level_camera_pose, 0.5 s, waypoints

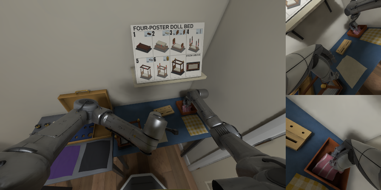R 418 741 577, 5 97 -23, -18 24 95, 0, tips 19 49 132, 26 63 135, 6 60 134, -11 47 61. L 78 551 283, 0 100 -1, -13 -1 -99, 32, tips 15 -26 134, 26 -75 135, 6 -75 135, -11 -43 72. Base. Head -4 45. Camera 784, 0 71 70, 100 0 0
R605685394505597477482524595000t500500500i500500500m500500500r500500500 L519638321500600499487499401032t500500500i500500500m500500500r500500500 B500500500 E500500

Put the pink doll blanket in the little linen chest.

R604688398503599484481516597000t501514494i498490497m500493496r500499500 L519638321500600499487499401033t500501500
